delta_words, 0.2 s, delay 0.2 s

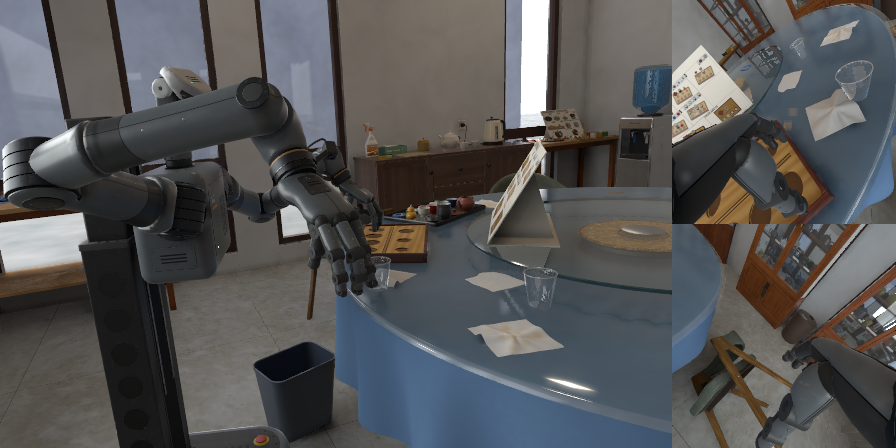R -14 211 624, 1 100 0, 56 -1 -83, 96, tips 17 -13 122, 29 106 123, 6 107 125, -18 107 121. L 47 336 1396, -5 100 2, -94 -6 32, 80, tips 17 2 124, 28 -95 125, 6 -95 125, -13 -41 67. Base. Camera 1212, -2 23 97, 100 7 0

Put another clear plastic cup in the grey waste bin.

R right 0 tipaway 0 L right 20 up 6 near 124 tipnear 1 cw 2 tipright 2t500500500i500500500m500500500r500500500 B500500500
